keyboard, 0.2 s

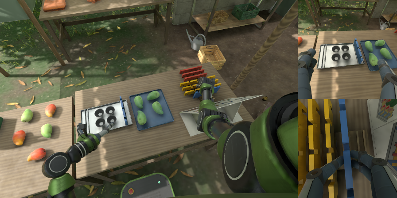R 422 887 649, 41 91 12, 28 0 -96, 7, tips 0 -12 145, 12 12 147, -12 12 146. L -251 641 264, -8 57 82, 100 0 10, 126, tips 0 75 145, 12 -74 147, -12 -74 147. Base. Head -16 57. Camera 959, 0 84 55, 100 0 0

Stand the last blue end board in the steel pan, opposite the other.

R> x7 thumb 0 12 -7 index 0 -10 -5 middle 0 -10 -5
